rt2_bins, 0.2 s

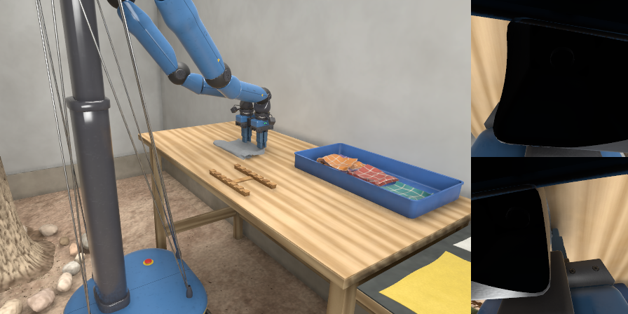R 591 -36 22, 3 0 -100, 100 4 3, 13. L 584 76 21, 4 1 -100, -100 0 -4, 13. Base. Camera -331 -1233 478, 52 79 -32, 84 -54 1

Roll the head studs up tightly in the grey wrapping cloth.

0 128 128 128 128 128 128 220 128 128 128 128 128 128 220 128 128 128
